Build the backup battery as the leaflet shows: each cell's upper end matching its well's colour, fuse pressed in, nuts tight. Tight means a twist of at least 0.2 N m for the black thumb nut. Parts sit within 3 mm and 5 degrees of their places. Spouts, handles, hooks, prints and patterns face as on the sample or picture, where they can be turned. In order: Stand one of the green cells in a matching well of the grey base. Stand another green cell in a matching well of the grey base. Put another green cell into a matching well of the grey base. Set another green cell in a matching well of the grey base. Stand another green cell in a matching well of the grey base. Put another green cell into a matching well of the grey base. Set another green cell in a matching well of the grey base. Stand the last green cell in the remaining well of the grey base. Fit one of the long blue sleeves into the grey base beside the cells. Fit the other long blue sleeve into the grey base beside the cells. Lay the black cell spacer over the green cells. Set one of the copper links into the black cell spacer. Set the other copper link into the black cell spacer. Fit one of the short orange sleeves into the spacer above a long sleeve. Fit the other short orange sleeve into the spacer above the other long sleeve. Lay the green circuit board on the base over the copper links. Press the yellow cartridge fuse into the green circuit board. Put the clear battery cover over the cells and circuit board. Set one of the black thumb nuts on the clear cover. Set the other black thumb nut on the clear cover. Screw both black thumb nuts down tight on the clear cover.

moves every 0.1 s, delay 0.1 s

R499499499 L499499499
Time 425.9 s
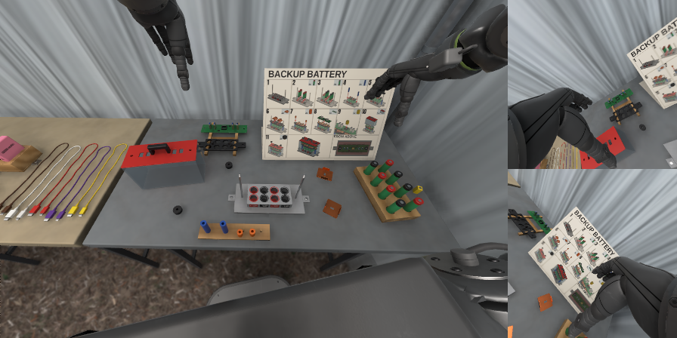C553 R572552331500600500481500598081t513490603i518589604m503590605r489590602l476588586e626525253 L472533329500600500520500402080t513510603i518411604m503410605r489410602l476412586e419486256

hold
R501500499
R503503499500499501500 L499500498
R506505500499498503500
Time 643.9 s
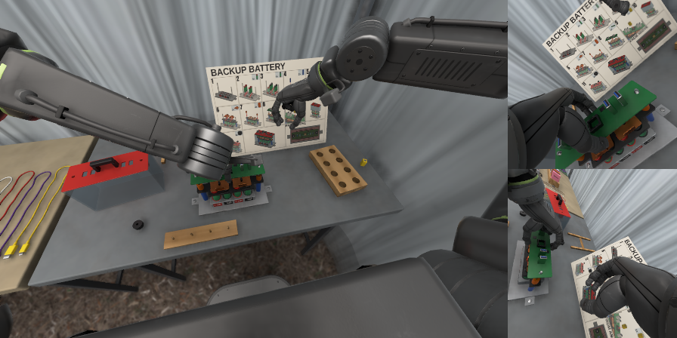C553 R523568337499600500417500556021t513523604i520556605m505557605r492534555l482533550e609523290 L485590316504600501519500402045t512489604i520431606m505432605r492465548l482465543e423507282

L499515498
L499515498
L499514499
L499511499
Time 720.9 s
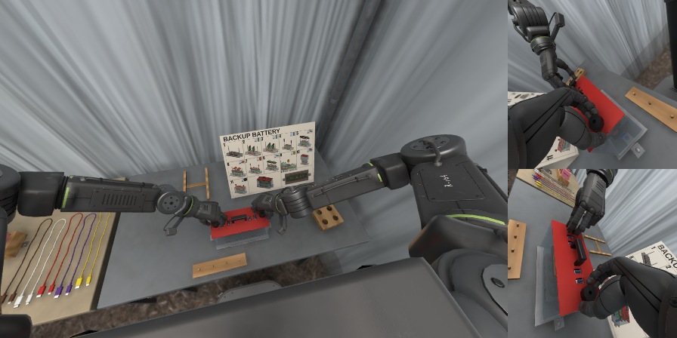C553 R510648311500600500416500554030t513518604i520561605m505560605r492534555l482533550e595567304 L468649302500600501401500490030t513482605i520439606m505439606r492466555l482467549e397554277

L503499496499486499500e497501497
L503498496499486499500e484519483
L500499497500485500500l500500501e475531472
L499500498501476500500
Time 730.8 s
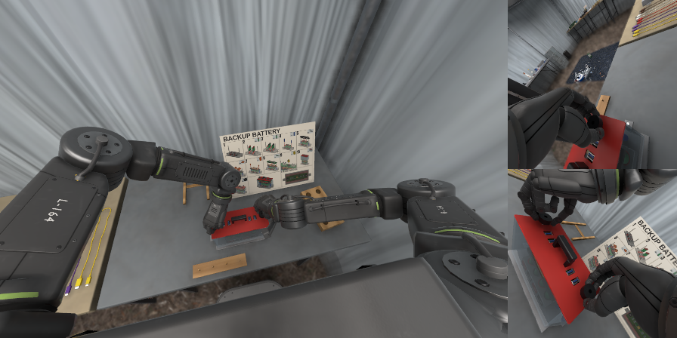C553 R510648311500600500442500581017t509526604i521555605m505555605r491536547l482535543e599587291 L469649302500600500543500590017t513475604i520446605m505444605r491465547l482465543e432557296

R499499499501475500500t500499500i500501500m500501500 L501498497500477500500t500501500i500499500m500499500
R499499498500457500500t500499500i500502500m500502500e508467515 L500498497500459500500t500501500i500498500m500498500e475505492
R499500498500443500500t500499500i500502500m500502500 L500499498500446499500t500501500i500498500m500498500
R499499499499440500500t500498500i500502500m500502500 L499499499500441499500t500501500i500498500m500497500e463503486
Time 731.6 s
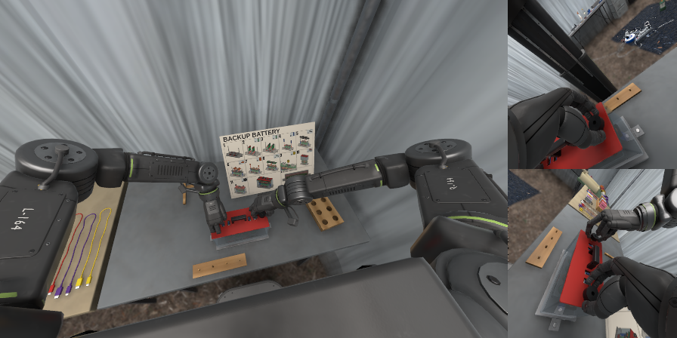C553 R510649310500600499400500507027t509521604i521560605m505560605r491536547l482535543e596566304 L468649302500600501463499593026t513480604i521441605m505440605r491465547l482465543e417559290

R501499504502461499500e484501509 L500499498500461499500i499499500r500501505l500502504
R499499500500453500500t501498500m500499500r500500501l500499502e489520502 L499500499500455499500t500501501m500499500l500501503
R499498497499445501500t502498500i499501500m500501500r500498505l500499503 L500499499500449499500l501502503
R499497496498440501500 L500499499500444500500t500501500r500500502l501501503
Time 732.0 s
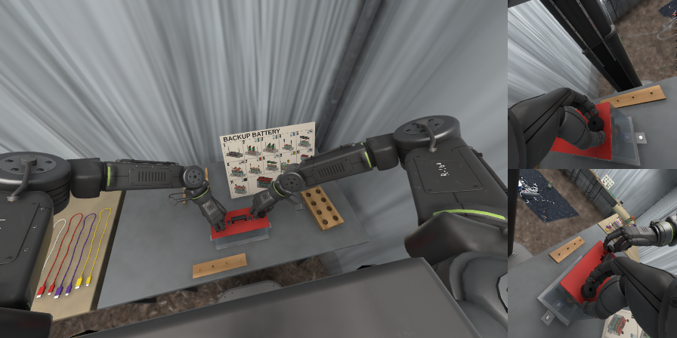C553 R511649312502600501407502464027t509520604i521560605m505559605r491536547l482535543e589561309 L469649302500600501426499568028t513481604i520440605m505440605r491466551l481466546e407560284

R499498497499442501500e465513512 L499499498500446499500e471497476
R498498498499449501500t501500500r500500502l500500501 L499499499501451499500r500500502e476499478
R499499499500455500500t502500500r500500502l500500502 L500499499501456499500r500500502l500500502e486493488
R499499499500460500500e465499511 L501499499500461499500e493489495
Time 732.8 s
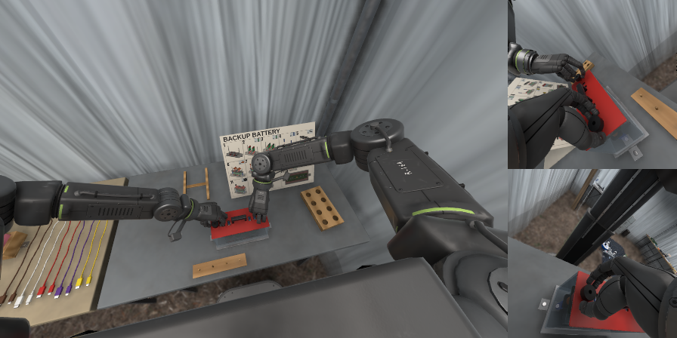C553 R510649311499600500488500401029t512519604i520560605m505560605r491534554l481534548e569566315 L469649301500600499404500472029t513482604i520440605m505439605r491466555l482467550e393560271

R500499498501455499500l500500501e453481509 L498500500501456500500
R501499499501445500500e448479507 L498500501501446500500
R501499499500439500500 L498499502502439500500
R501499500500444499500l500499501e459489500 L498498502502444500500
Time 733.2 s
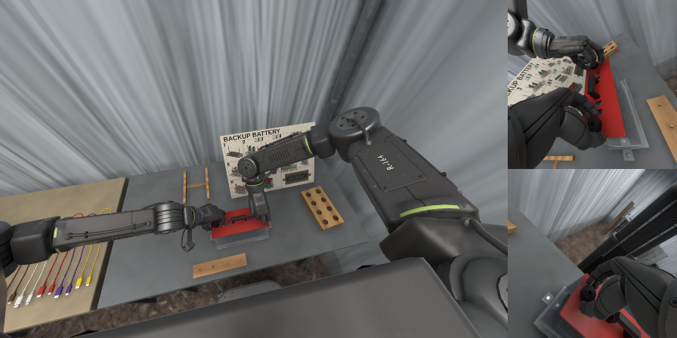C553 R510649311500600501536501407029t512519604i520560605m505560605r491534555l482534549e556561318 L469649301500600499426499433029t513482604i520440605m505439605r491466556l482467550e389576258

R501499500500463499500 L500498501502462500500
hold
R501500499500494500500l501500500 L502500500
hold
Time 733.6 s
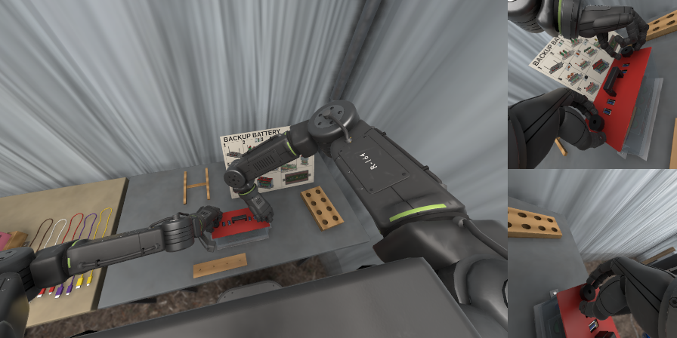C553 R510649311500600500576500435029t512519604i520560605m505560605r491534555l482533550e546558319 L469649302500600500467500406029t513482604i520440605m505439605r491466556l482467550e392588252

hold
R501500498500502500500i500499500m500499500 L502500499500502500500t500498500i500501500m501502500
R501500497500507500500t500503500i500496500m500495500 L502500499500507500500t500495500i500505500m501505500
R502500498500524500500e513503501 L502500500500523500500m500505500
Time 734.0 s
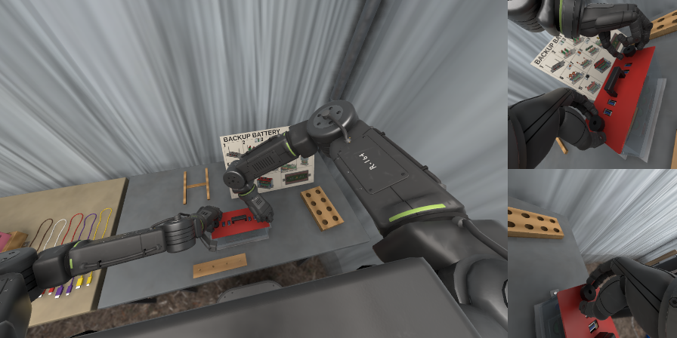C553 R510649311500600500577500436029t512519604i520560605m505560605r492534555l482533550e546558318 L469649302500600500468500405029t513481604i520440605m505440605r491466556l482467550e392588252

R502500499500543500500t500503500i500496500m500495500 L502500500500541500500t500496500i500505500m500505500
R501499499500557500500t501500500i500501500m500501500e536505500 L502500499499555500500t500496499i500501499m500502499e489455526
R502499500500561500500t501505499i500499499m500499499 L502499499500559500500t500490497i500503499m500504498r500500498l501500498
R502499500500556500500t502511498i499496499m500496498r500500498l500500498e541502497 L501497500500554499500t501483495i499506498m500507497
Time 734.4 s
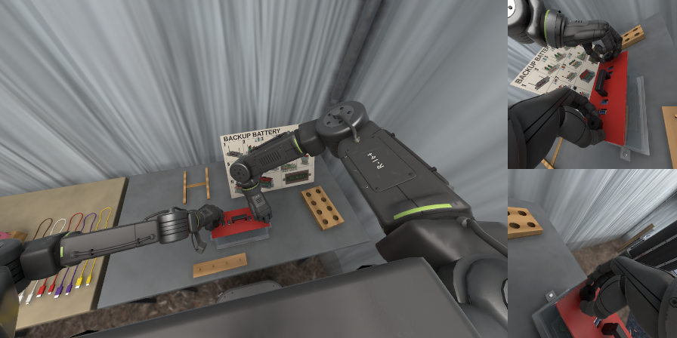C553 R510649311500600500547500412023t512520604i520556605m505555605r492534555l482533550e553559319 L469649302499600499435499424021t513478605i520445605m505444606r491466556l482467550e390580256

R502499499499549500500t502518495i499491498m500492497 L500497501500546499500t501483495i499506498m500508497r500500497
R502499498499544501500t503516496r500500497 L499497503501540500500t501483495i499506499m500509497l501500498e518454541
R502499498500546501500t503516496m499493498l501500498 L499497503501541500500r500500498e515485523
R502499498500551501500i499493498r500500498 L500497502501547500500r500500498l500500498
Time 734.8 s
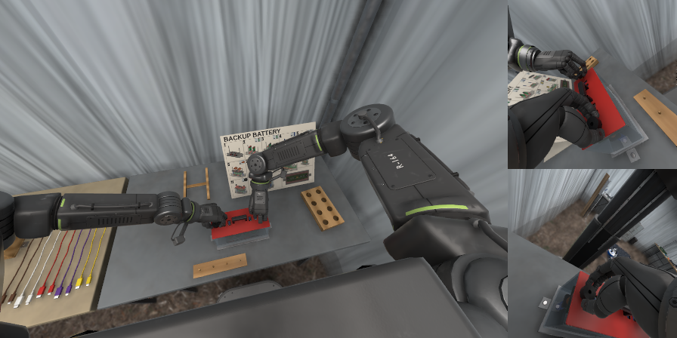C553 R510649311501600500489500401018t511523604i520554605m506553604r492534553l482533548e566560317 L469650301500600499404499472018t514476604i520447605m506445605r491466553l483467548e393562270

R502499498500557500500t505516495r500500498l501500498 L502497501500554499500t497485495i499508498r500500498l500500498
R501500498499561500500r500500498l500500498 L502497501499559498500t496485495r500500498
R502499498499560500500e542498484 L502497501499558498500e529514523
R502499498500555501500r500500498l500500498e534497486 L502497501499554498500t496485495i499508497r500500498l500499498
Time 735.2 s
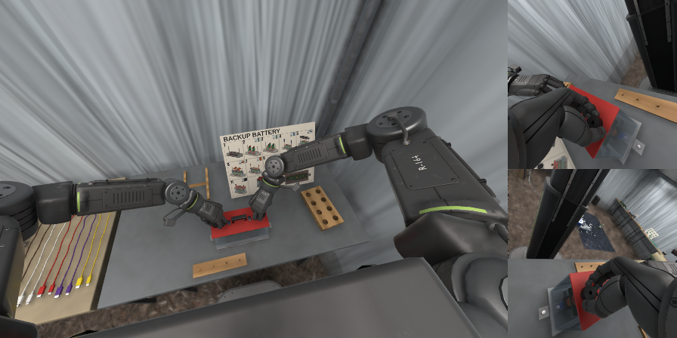C553 R510649311501600501434501425017t510523604i519553605m504553604r492534551l483533546e579559314 L469650302498600500404498529018t516475604i520445605m506444605r492466551l482467546e397566274

R501500498500550501500 L503497500500548499500
R501500499501542501500e492470506 L503497500500540499500e528498522
R499498495499530502500e491478506 L503497500500530500500r500499499l500499499
R499498494498522503500t504514496i499491497r500501499l500501499e515508492 L502497501500523500500
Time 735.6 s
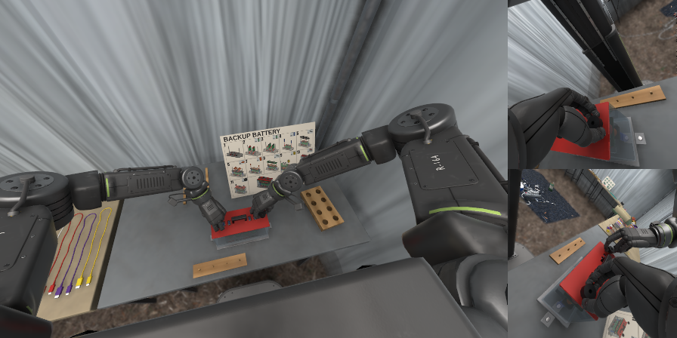C553 R510649312502600501403503476017t512525603i520555605m504553604r492534549l482533544e585554312 L468650302500600500435500576018t515476604i520446605m506445605r492466549l482466544e406568282

R500498494498518502500e531530481 L503497500500519500500
R502499496500518501500 L503497500500518500500
R502499497501517500500t506517495i499494498r500501499l500501500 L503497499500517500500t496485495r500499499e515497510
R501499497501517500500 L503497499500517500500e518494512
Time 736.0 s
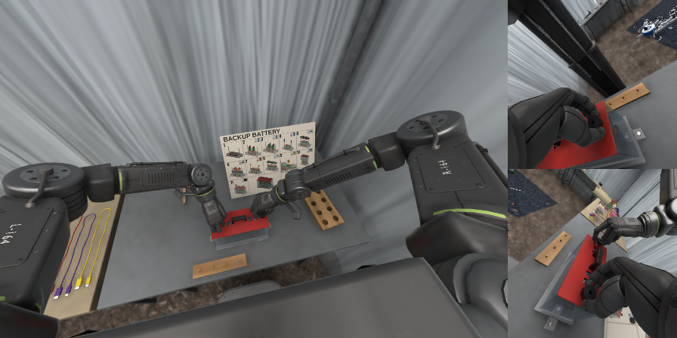C553 R510649310500600499400500499017t510523604i520553604m504553605r492534548l482534543e592559308 L468650301500600500455500589018t515475604i521446605m506445605r492465548l482466543e411567284

R501499496500520500500 L503497499501519500500e520489514
R501499496500532500500 L503497499501531500500e532482520
R501499496500547500500 L503497499501545500500e542480523
R501499497501559500500t507516495r499501499 L503497499500556500500
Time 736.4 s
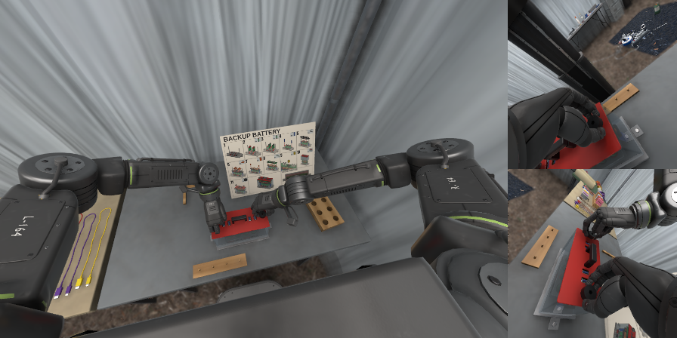C553 R510649310501600499403501523017t509524604i520554604m504553605r492535547l482535543e599569300 L469650301500600500477500597018t515476604i521446605m506445605r492465547l482465543e417564289

R501499497502561501500 L503497499500558501500e542489516
R501498497502546501500t508514496i499492498m501491497 L502497499500543501500
Lt495485495i498507498r500499499l500499500
hold
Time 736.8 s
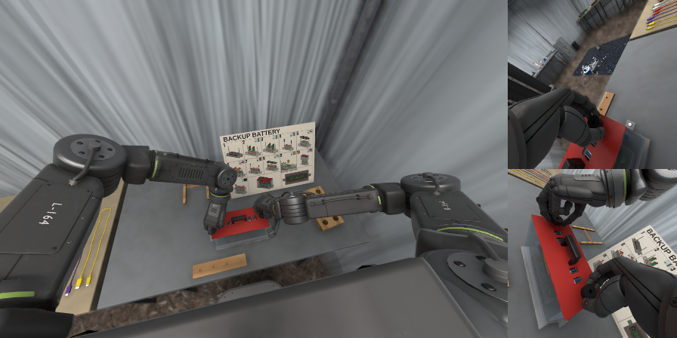C553 R510649311501600499435501576017t512525603i520555605m505554605r491536547l482535543e599585292 L468650302500600500536500593018t515475604i521446605m506445605r492465547l482465543e430560294

Rt504513496i498490497 L502497498500503500500
hold
hold
R499499497500498500500t501507498i500495499m500496498 L502497497500498500500t498492498i499504499m499505498
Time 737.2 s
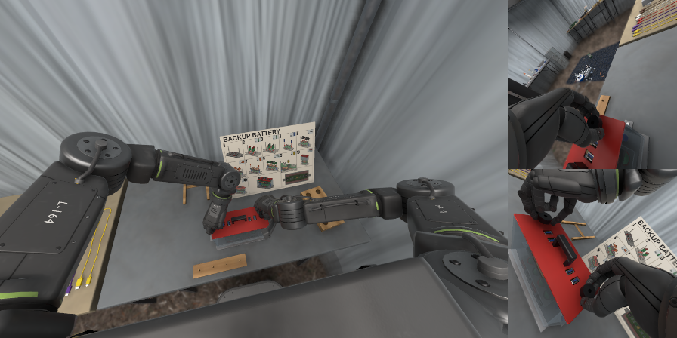C553 R511649311500600500442500581018t513525604i520556605m505554605r491536547l482535543e598587291 L468650302500600500543500590018t514475604i520445605m506444606r492464547l482465543e431560295

R499499498500493500500t500501500i501500500m500500501 L501497497501493500500t500499500i501500500m500501500
R499499498500475500500t500499500i500501500m500501500e506482509 L501498497501477500500t500501500i500499500m500499500e488501495
R499500498500456500500t500499500i500502500m500502500 L500498497501459499500t500501500i500498500m500498500
R498500497500443500500t500498500i500502500m500502499 L499499498500446499500t499501500i499498500m500497500e467505488
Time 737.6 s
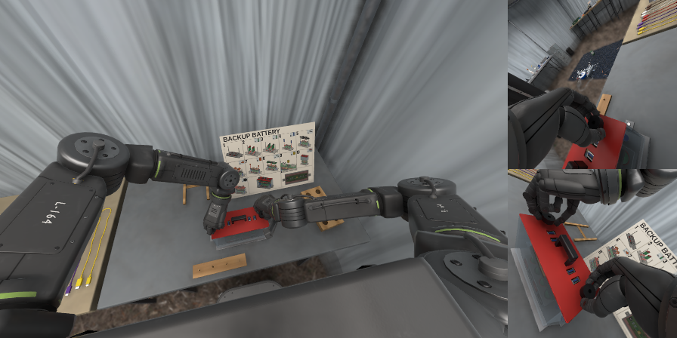C553 R510649311501600500435500576020t513523604i520557605m505555606r491536547l482535543e599585292 L468649302500600501535500594021t515477605i521444605m506444606r492464547l482465543e429560295

R498499498500440501500t500497500i500502500m500502500 L498499499500442499500t499502500i500497500m500497500
R498497499500449501500i500502500e481446537 L498499499500450499500t500502499i500497500m500497500
R499497501500461502500i500501500m501500499 L499499499500461499500i500499500
R500497501500470501500t500499500i500499500m500502499r500500501l500500501 L499499498500470499500t500502500i500499500r500501501l500500502
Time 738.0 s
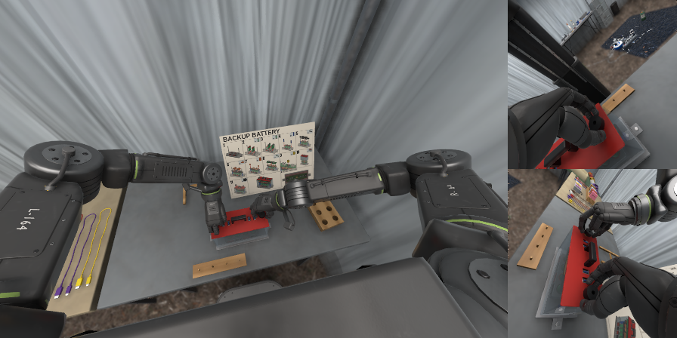C553 R510650310501600500402501520026t513521604i520560605m505559606r491536547l482535543e598570301 L468649302500600501475499597026t514480604i520441605m506440606r492464547l482465543e418561290

R501498502500474500500t500499500i500499500m500502500r500499503e460451532 L500499499500474500500t499501500r500502505l500502504e482500490
R502499503501473499500e471473520 L500500499500473500500r500501504l501503504
R501500503501465498500t500499500r500498502l500500501 L500500499500465500500t499501500r500501506l501502504
R500499499500454499500i500501500r500498503l501498503 L500500499500456499500l500500502e472495482
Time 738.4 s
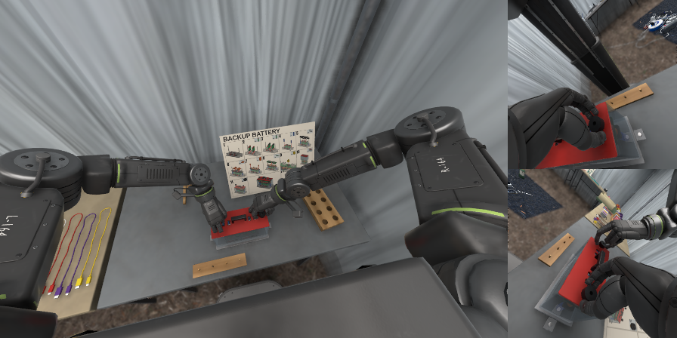C553 R510649311500600500401500487027t513520604i520559605m505560605r491535549l481535544e587555311 L468649302499600501444499583029t513481604i520440605m506439606r492465550l482467546e411561287

R499498496499444501500 L500499498500447499500r500501504l500500502
R499497496498438502500 L499499499500442499500e467494475
R498498497499441502500t500499501r500500502l500500503 L499499499500444499500e471496476
R498498498499447501500 L499499499500450499500l500500501e478495481
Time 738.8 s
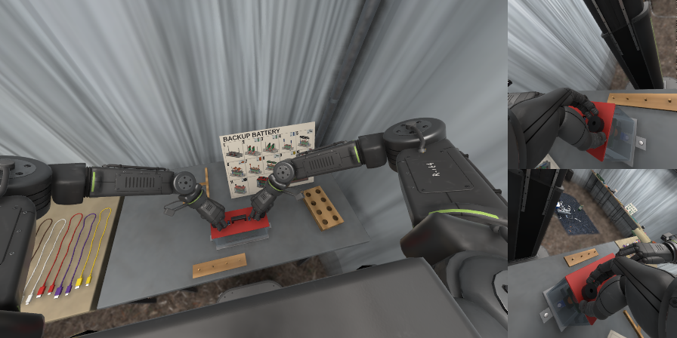C553 R510649311501600501424502435028t513519604i520560605m505560605r491533552l482533547e584563311 L468649302499600501408499540029t513482604i520440605m506439606r492466555l482467549e401559280

R499499499500453500500 L500499499501456499500e495481498
R500499499500462499500r500500501e466499510 L501499499501464499500e506474508
R501500499500471499500r500500501l501500501 L504497497500473498500
R501500499500477500500 L505497496499479497500
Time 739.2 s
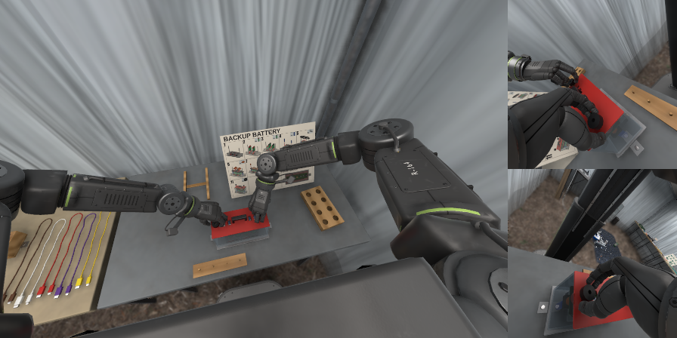C553 R510649311500600500471500404030t512518605i520560605m505560605r491533554l482533549e573565315 L468650302498600501401498487030t513482604i520440605m506439606r492466555l482467550e398554278

R500499499500480500500r500501501e482499504 L502498497500481498500
R500499499500482500500 L499499498500481500500
R500499499500482499500 L498500500501481500500
R501500499500481500500e481497504 L499500500501481500500
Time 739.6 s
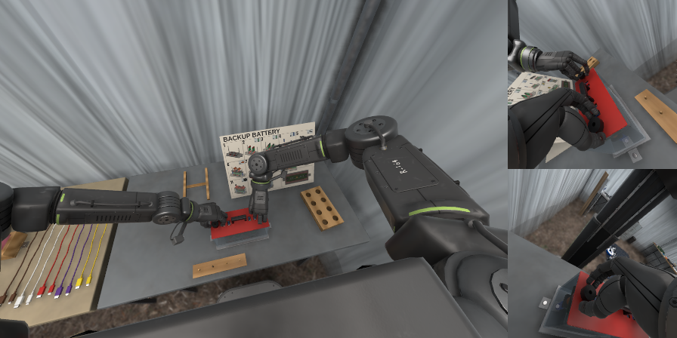C553 R510649311500600500496500400030t512518605i520560605m505560605r491534555l482533550e567565316 L469649301500600500406500465030t513482604i520440605m506439606r492466555l482467550e392562270

R501500499501469500500e469489506 L501500500501471500500
R500500499501455500500e455480507 L500500499500457501500
R500499499501443500500e447476505 L499499500501445500500
R500499499500439499500e447480502 L498499500501440500500
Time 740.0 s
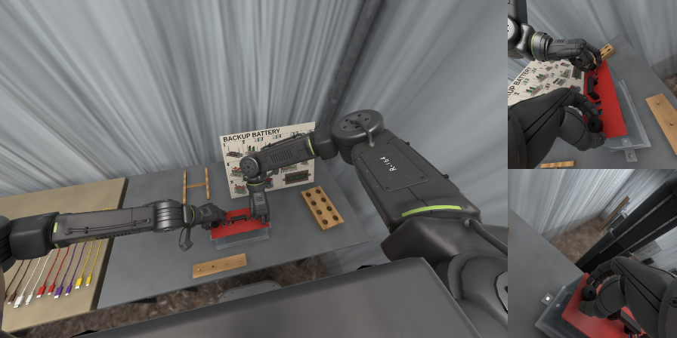C553 R510649311500600500529500404030t512518605i520560605m505560605r491534555l482533550e558562318 L469649301500600499422499438030t513482604i520440605m506439606r492466555l482467550e388574259

R501499499500453499500 L499498501502453499500
R502499499500473499500 L501498500502472499500
R502499500
hold
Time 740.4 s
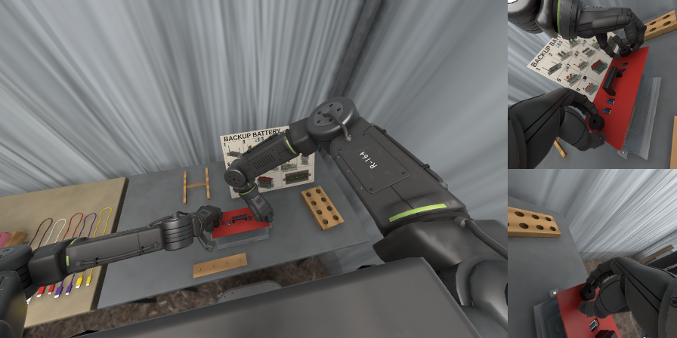C553 R510649311500600500576500434030t512518605i520560605m505560605r491534555l482533550e546556319 L469649302501600500466500406030t513482604i520440605m506439606r492466555l482467550e392587253

hold
hold
R501500498500502500500t500506500i500496500m500495500 L501500499500502500500t500496500i500504500m500505499
R501500497500507500500i500495500 L502500500499507500500m500506499
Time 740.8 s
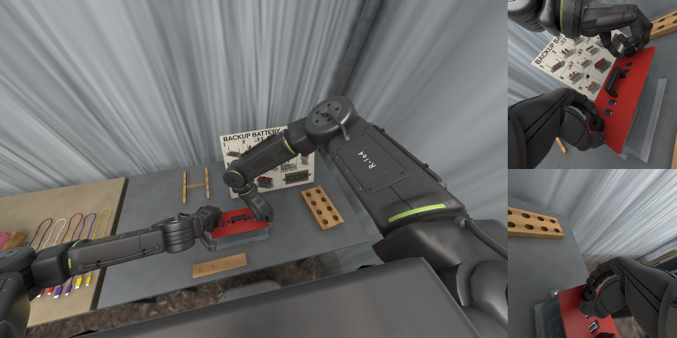C553 R510649311500600500577500436030t512518605i520560605m505560605r491534555l482533550e545556318 L468649302500600501469501405030t513482604i520440605m506439606r492466555l482467550e392588252

R502500497500524500500i500495500m500495500 L503500500499524501500t500496500i500504500e493481509
R502500498500543500500t500503499i499500500m500499500 L502500500499541501500t500497500i500503500m500503500
R502500499500556500500t501509497i499498499m500498498r500500499l500500499e536507500 L502500499500555500500i499501500m500501500e490453526
R502500499500560500500t502516495i499495498m500495497r500500497l500500498 L502499499500558499500t501490498i499504499m499504499r500500498l501500498
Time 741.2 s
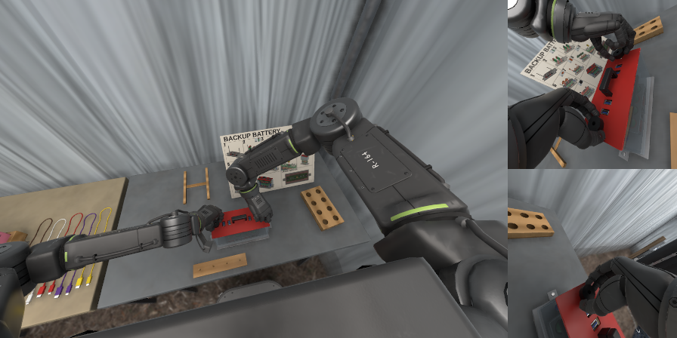C553 R510649311500600500561500421022t512521605i520556605m505555605r491534555l482533550e549558319 L469649302499600499448499414022t513479604i520444605m506444605r492466555l482467550e391583255

R502499499499553500500t503519494i499493498m499494497e538502498 L501498500500550499500t501485495i499507498m499507497
R503499499499542501500l501500498 L500497501501539499500t501485495m499508496r500500497
R503499498499534501500m500495499r500500498l501500498e532507495 L500497501500531499500t500484495i499506498m500509497l501500498
R502499498500530500500t506517495r500500498 L500497501501527500500t498484495r500500498e527453542
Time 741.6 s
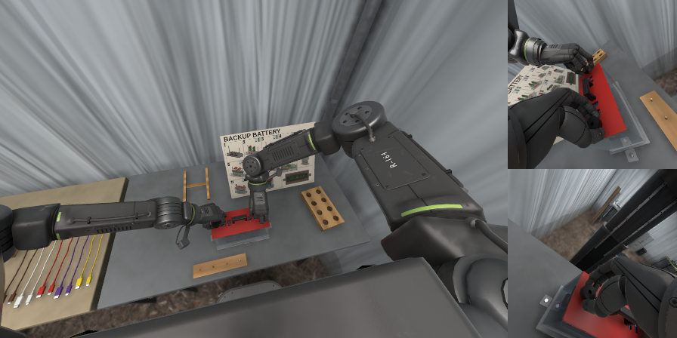C553 R510649311501600500505500400017t509524604i519554604m505553604r491534552l482533548e561559318 L470650301500600499409500458017t515476604i520448604m505446604r492467553l483467548e391566266

R503499498500532500500i500494498r500500498l500500498 L500498503501529501500r500500498l500500498e516481522
R503499498500541500500r500500498l500500498 L500498502501537501500t497484495r500500498l500500498
R502499497500550500500r500500498 L501497501500548500500t495485495i499507498r500500498
R502499498500558500500 L501497501499556498500
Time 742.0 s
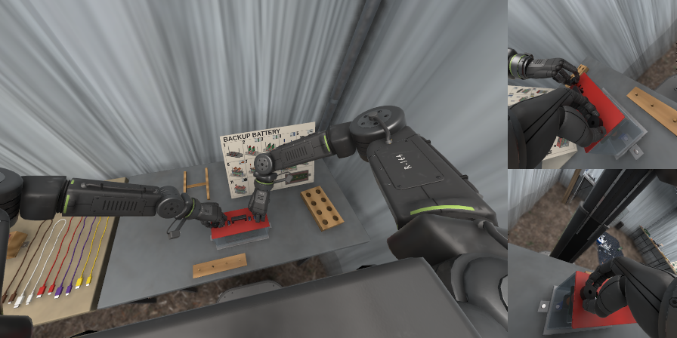C553 R510649311500600500467500406017t508524604i520554604m505553604r492534550l482533546e570560316 L469650302498600500400498491016t517475604i520447605m505446605r492467551l483467546e396558275

R503499498500561501500t508518495i499495499r500501498l500501498e543497485 L502497501499559498500t493486495m500509496r499499498l500499498
R503499497499557501500e538498485 L502497501500555498500
R502499497500551501500e528493489 L503497500500549499500
R502499497500545501500t508516495i499493498m499493497r500501499l500501499e508482499 L503497501500544500500e531501523
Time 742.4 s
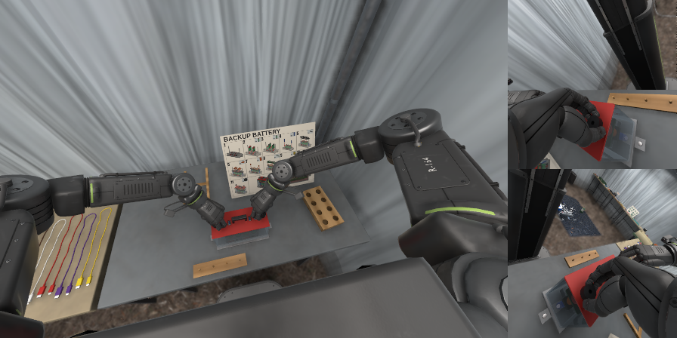C553 R510649311501600501416502446017t509525604i520555605m506554604r492534548l482534544e584559312 L469650302500600500415500552016t516475604i520447605m505445605r492466549l482466544e401566278

R501499495499537502500e502484501 L503497501500537500500t493486495r500499499l500499499e529496522
R500498494498530502500 L503497501500531500500
R500498494498526502500 L503497500500526500500
R500499495500525501500 L503497500500524500500
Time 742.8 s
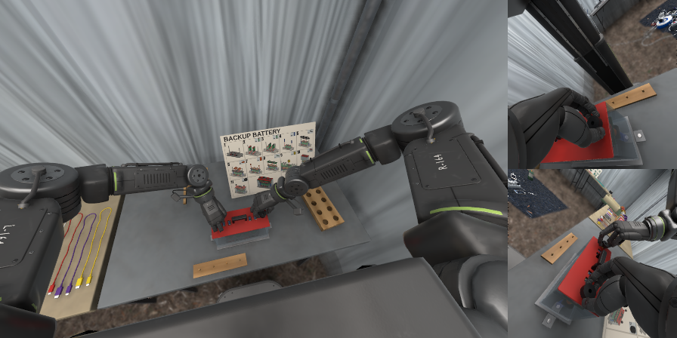C553 R511649311501600500401501489017t511525604i520555605m505553604r492535547l482535543e588555311 L469650302500600500446500584016t515475604i520447605m505445605r492465548l482465543e410566284

R501499496501526501500 L503497500500525500500e521497512
R501499495501535500500 L503497499501534500500e533489520
R501499496501548500500 L504498499501546500500e545477525
R501499496501559500500 L504497500501556500500e551476525
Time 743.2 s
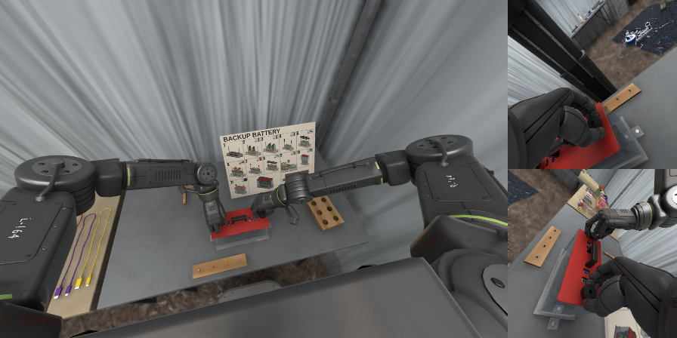C553 R510649311501600499402501519017t509524604i520554605m504553604r492535547l482535543e598568301 L468650301501600500474501596017t515475604i520447605m506445605r492465547l482465543e416565288

R501498497501563501500t506517495i499494498m501494498r500501500e496549475 L503497499500559501500t493486495r500499499e549481520
R501498497501549502500 L503497499500546501500
R500498497502529502500 L503497499500527501500
Rt505514495i499491498 L503497498500512500500
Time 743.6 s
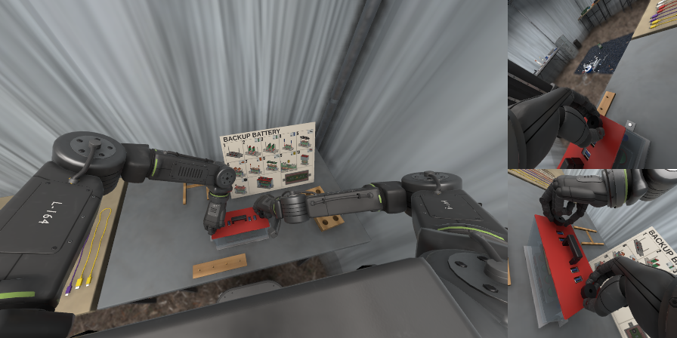C553 R510649311501600499433501574017t509526604i520556605m505555605r492536547l482535543e599584292 L468650302500600500534500594017t514475604i520447605m506445605r492464547l482465543e430559295

R499498497501504500500
hold
hold
hold
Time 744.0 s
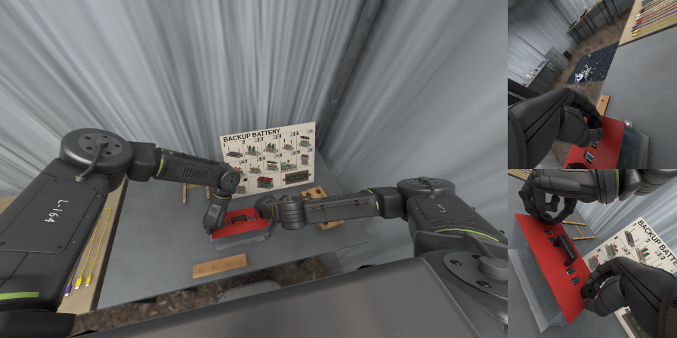C553 R511649311500600500442500581017t509526604i520555605m506555605r492536547l482535543e599586291 L468650302500600500543500590017t513475604i520447605m506444605r492464547l482465543e432558295

R499499498500498500500t503509498i499495499m500495499 L502498497500498500500t497492498i499504499m500507498
R499499499500493500500t500501500i500499500m500499500 L502498497501493500500t499499500i500501500m500501500
R499499499500476500500t500499500i500501500m500501500 L501498497501477500500t500501500i500499500m500499500
R499499498500457500500t500499500i500502500m500502500 L501498497501459500500t500501500i500498500m500499500e477504493
R499500498500443500500t500499500i500502500m500502500 L500499498500446500500t500501500i500498500m500498500
